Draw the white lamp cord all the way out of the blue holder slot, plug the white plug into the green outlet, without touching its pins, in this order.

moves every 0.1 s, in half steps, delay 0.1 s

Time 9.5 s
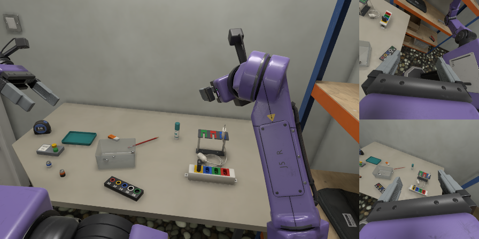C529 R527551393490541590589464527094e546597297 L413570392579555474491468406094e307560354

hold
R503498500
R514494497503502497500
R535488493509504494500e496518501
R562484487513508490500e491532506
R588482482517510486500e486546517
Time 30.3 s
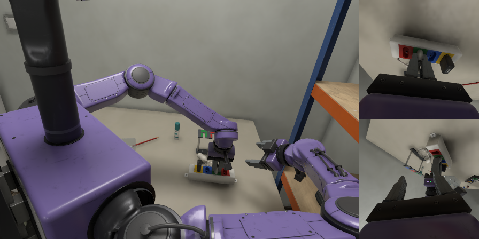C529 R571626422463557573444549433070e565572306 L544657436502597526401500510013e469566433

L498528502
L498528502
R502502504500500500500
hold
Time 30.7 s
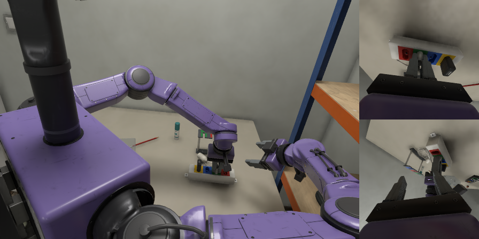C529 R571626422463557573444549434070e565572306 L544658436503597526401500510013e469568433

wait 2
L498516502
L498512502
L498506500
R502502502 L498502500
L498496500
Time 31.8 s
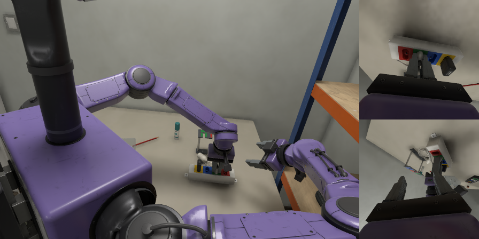C529 R572626422463557573444549433070e565572306 L544658436502597525401500510013e469567433

L498496498
L498498500500500502517
L498500500
hold
L500504500500500500500
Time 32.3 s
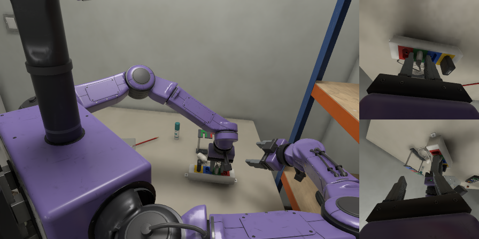C529 R571626422463557573444549434070e565572306 L544658436502597525401499510030e469567433

L500500500
L498492498
L498482494
L498466490
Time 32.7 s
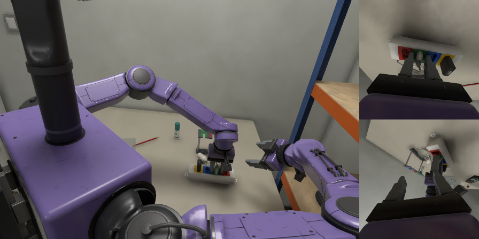C529 R572626422463557573444549434070e565572306 L544658436502597525401499510030e469567433

L500448486
L500428484
L498414482500500500540
L498404480
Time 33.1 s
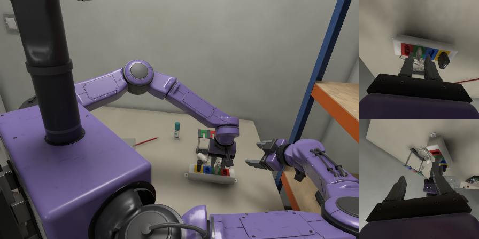C529 R572626422463557573444549434070e565572306 L544650433502597525401499510030e467562433

L498400480
L498418482
L498440488
L498470494
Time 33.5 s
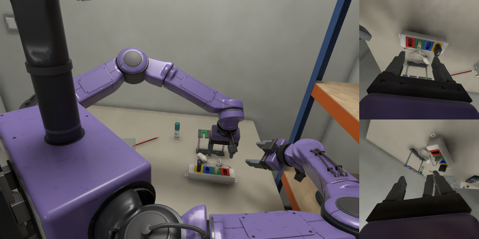C529 R572626422463557573444549434070e565572306 L544633430502597526401500510070e464553431

hold
L500498500
hold
hold
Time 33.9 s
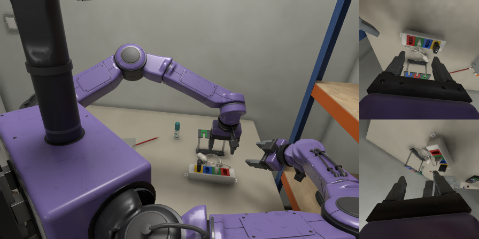C529 R572626422463557573444549434070e565572306 L544629429502597525401499510070e464551431

hold
hold
hold
hold
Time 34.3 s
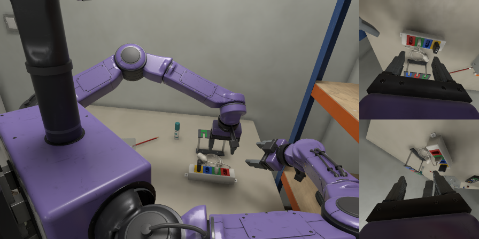C529 R572626422463557573444549434070e565572306 L544629429502597525401499510070e464551431

hold
hold
hold
hold
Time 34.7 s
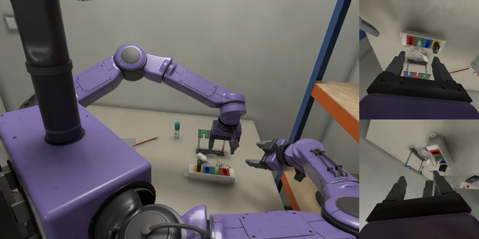C529 R572626422463557573444549434070e565572306 L544629429502597525401499510070e464551431

done
